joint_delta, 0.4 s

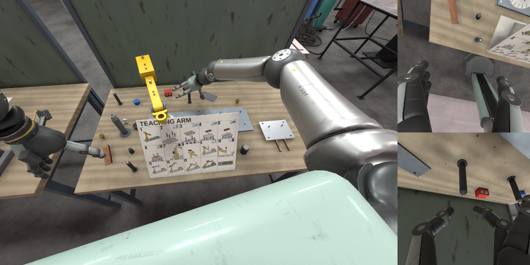R joints 88 22 -123 57 -19 -2 24, 840 -170 123, 66 23 -72, -33 94 -1, 35, tips 0 -28 145, 23 103 129, 0 26 146, -23 103 129. L joints -23 133 29 135 -59 25 -108, 391 288 302, 0 0 -100, 0 -100 0, 126, tips 0 76 145, 23 -74 147, 0 -74 147, -23 -74 147. Torso joints 801. Base. Camera 124 -19 704, 54 -16 -83, -28 -96 0

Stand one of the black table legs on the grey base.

R469486502464522511489495t500504500i500500500m500497500r500500500
